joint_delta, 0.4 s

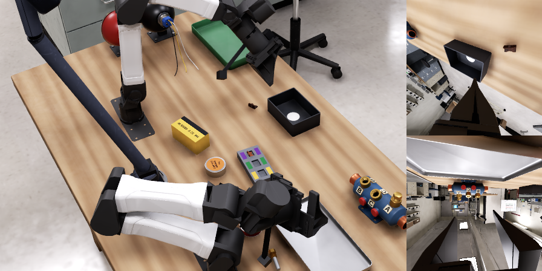R joints -34 -71 162 26 46 -33, 272 -324 974, 92 21 -34, -29 93 -21, 75. L joints 13 5 113 27 70 20, 420 144 954, 45 -45 -77, 10 88 -46, 0. Camera -253 -1131 2148, 25 68 -69, 91 -41 -8

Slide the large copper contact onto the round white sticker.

L557710233682468495500
